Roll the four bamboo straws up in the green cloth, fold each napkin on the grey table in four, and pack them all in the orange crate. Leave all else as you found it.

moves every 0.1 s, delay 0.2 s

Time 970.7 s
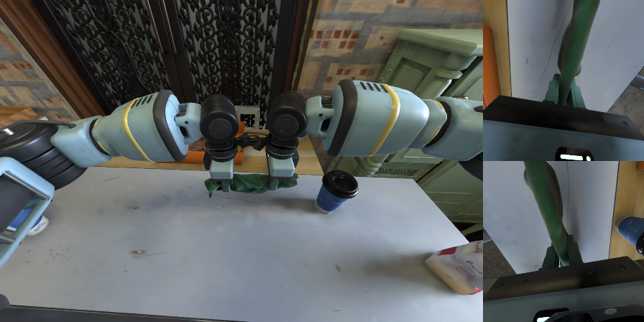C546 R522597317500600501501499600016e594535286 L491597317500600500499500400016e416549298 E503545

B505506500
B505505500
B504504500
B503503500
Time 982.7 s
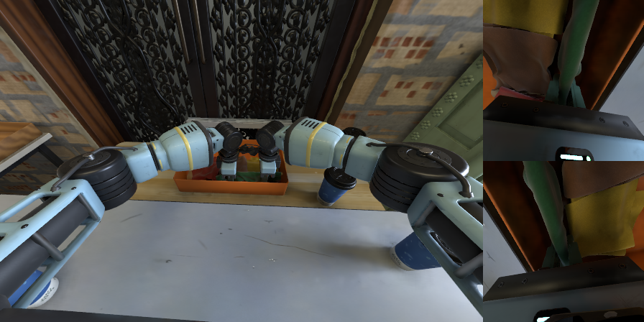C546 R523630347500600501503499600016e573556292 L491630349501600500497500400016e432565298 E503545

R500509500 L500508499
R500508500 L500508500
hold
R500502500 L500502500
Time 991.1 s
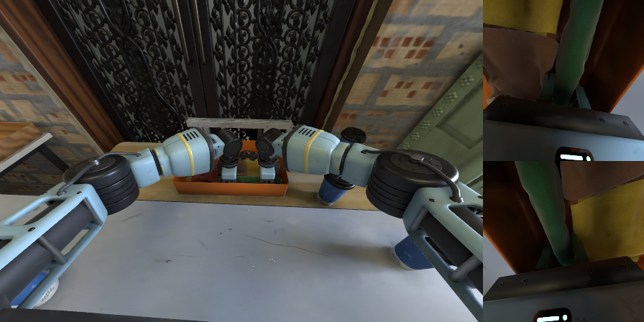C546 R523636346500600501503499600030e573560291 L491635348501600501497501400029e433568298 E503545

hold
L500501499
Le500497501
hold
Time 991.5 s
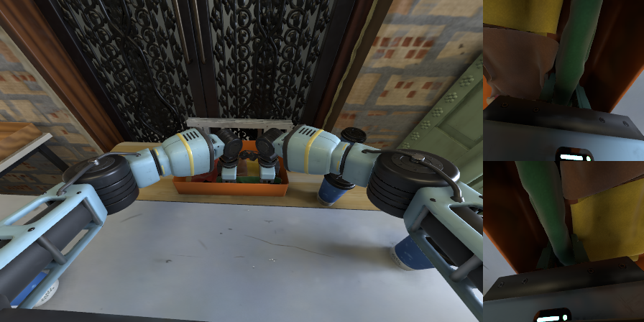C546 R523636346500600501503499600030e573560291 L491635348501600501497501400029e433568298 E503545

hold
R500500500
R500498500 L500500500
R500495501e500494501 L500496500
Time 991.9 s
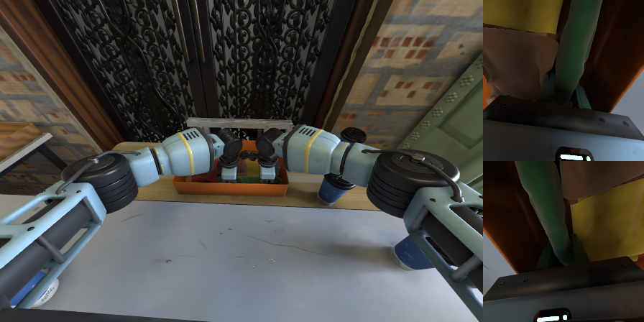C546 R523636346500600501503499600030e573560291 L491635348501600501497501400029e433567298 E503545

R500492501 L500492500
R500490500 L499490501
R500490500500500500504 L499490501500500500504
R500491501 L500490501
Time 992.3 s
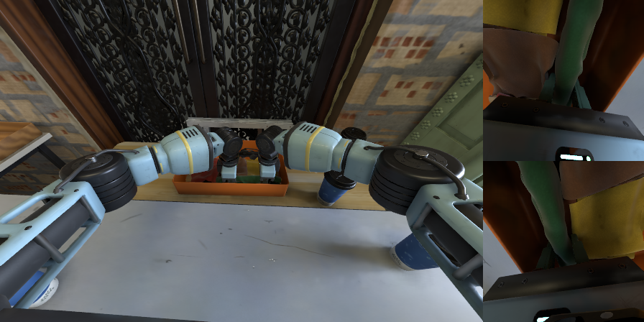C546 R523634347500600501503499600030e573558292 L491633348501600500497500400029e432566298 E503545

R500490501 L500490501
R500486501 L500487501
R500483500 L500484501
R500483500 L500482500
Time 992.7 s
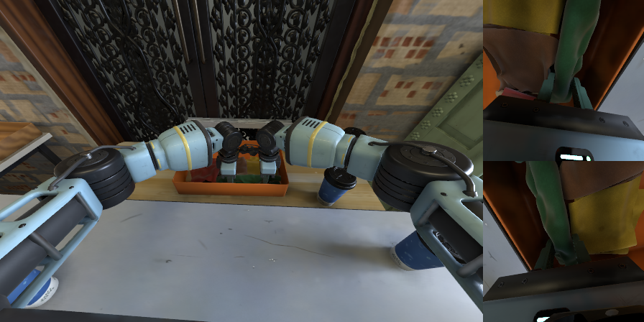C546 R523629347500600501503499600034e574556292 L491629348501600500497500400033e432564299 E503545

R500481500499500500510 L500481500500500500510
R500472500e502483501 L501473500
R500465499500500500514e505479500 L500465500500500500516
R500463499e505479499 L500463500
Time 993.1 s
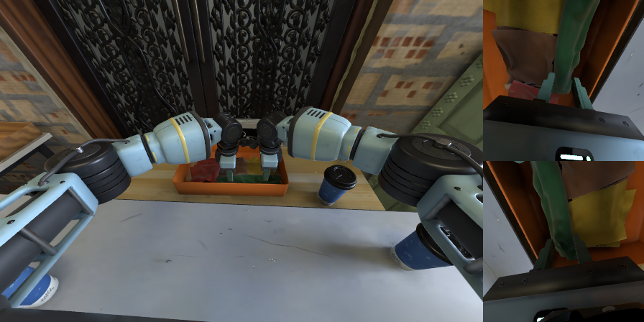C546 R523621347500600501503499600043e575552292 L491620348501600501497501400041e431561299 E503545

R499468499e501483500 L500468500
R500482500 L500482501
R500495500 L500495500
hold
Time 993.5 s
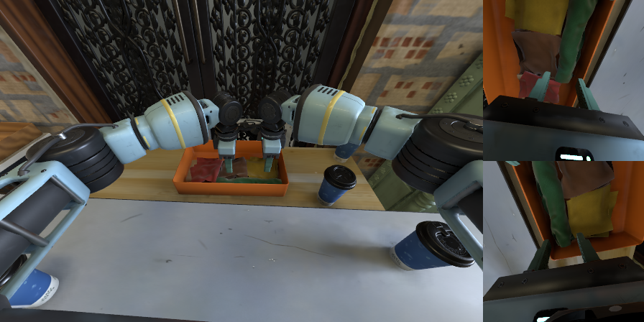C546 R523606347500600501503499600051e577543292 L491606348501600501497501400050e430554300 E503545

hold
hold
hold
hold
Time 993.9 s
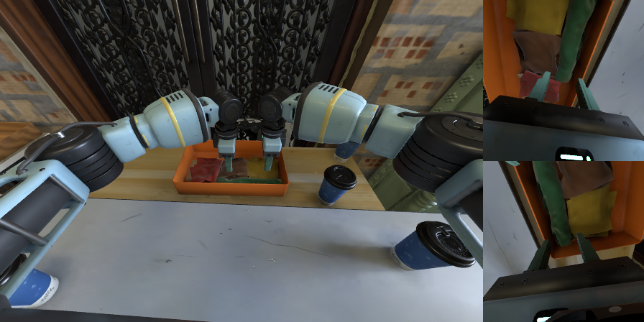C546 R523606347500600501503499600051e577543292 L491605348501600501497501400050e430553300 E503545

R507491492500499500513 L484491491500499501513
R515481483500499500526 L469482482500499501526e460490494
R518475478 L462477479500499500500e455487492
R517476477499499500522 L462477478499499500523
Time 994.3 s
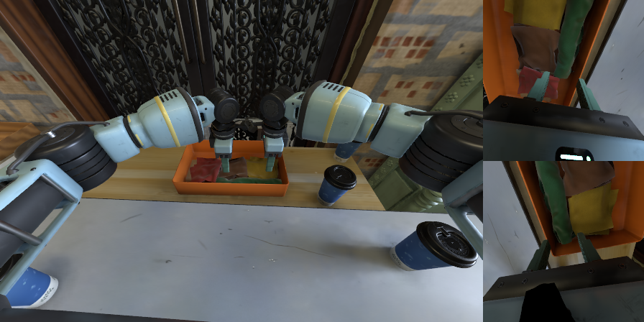C546 R525603344500600501502499600061e579542291 L486603346500600501498501400060e426552300 E503545

R518477479 L463477478
R518478479499499500507 L464479478499499500507
R515481473 L472481473
R513485466499500500506e526488486 L480484467499500500506e483498492
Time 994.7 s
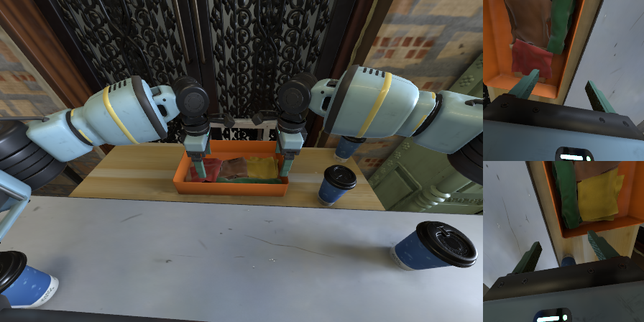C546 R532594336500600501501499600090e592536287 L472594338500600501499501400090e408548296 E503545

R512487464e526488485 L484486465e476493487
R512487464499500500507 L484487465500500500507e475489485
R511487463 L484486464
R510487466 L486487466
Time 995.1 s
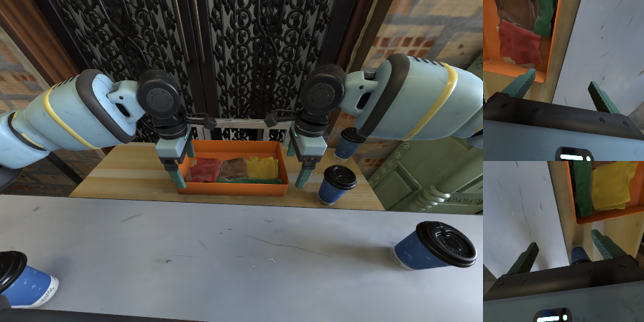C546 R538587321500600500501500600109e603531281 L461587323500600500499500400109e395546290 E503545

R507493479 L491492479
hold
R500501500
L501501500499500500500
